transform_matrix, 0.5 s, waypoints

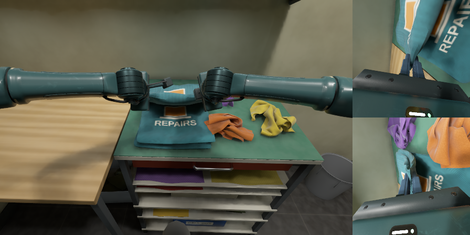R 628 -99 940, 76 0 -65, -64 -21 -74, 7. L 626 106 941, 76 -1 -64, -64 0 -76, 8. Base. Head 0 40. Camera 115 0 1272, 77 0 -64, 0 -100 0
right matrix: 0.131 -0.635 0.761 0.628 -0.978 -0.207 -0.004 -0.099 0.160 -0.744 -0.649 0.940; gripper: 0.007
left matrix: -0.002 -0.645 0.765 0.626 -1.000 -0.005 -0.006 0.106 0.007 -0.765 -0.645 0.941; gripper: 0.008
base: 0.000 0.000 0.000
head: 0.001 0.698

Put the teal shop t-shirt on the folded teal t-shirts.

right matrix: 0.101 -0.664 0.741 0.571 -0.987 -0.158 -0.006 -0.099 0.121 -0.731 -0.671 0.891; gripper: 0.004
left matrix: -0.001 -0.668 0.745 0.569 -1.000 -0.006 -0.007 0.106 0.009 -0.744 -0.668 0.892; gripper: 0.001
head: 0.000 0.696
